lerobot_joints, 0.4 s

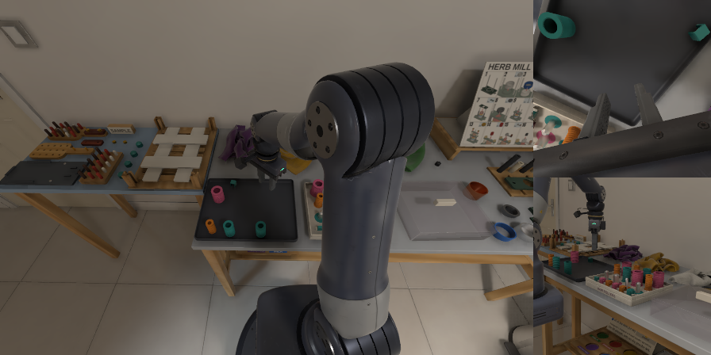R joints -21 30 91 0 59 -117, 461 152 913, 0 0 -100, 67 74 0, 35. Torso joints 451. Base. Head 0 50. Camera 18 154 1472, 64 0 -77, 0 -100 0
{"j1.pos": -20.7, "j2.pos": 30.1, "j3.pos": 91.1, "j4.pos": 0.0, "j5.pos": 58.8, "j6.pos": -117.0, "grip.pos": 32, "t1.pos": 451.4, "forward.pos": 0.0, "left.pos": 0.0, "turn_left.pos": 0.0, "pan.pos": 0.0, "tilt.pos": 50.2}

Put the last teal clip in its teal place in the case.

{"j1.pos": -26.6, "j2.pos": 39.0, "j3.pos": 77.1, "j4.pos": 0.2, "j5.pos": 64.1, "j6.pos": -128.2, "grip.pos": 32, "t1.pos": 451.4, "forward.pos": 0.0, "left.pos": -0.2, "turn_left.pos": 0.0, "pan.pos": 0.0, "tilt.pos": 50.2}
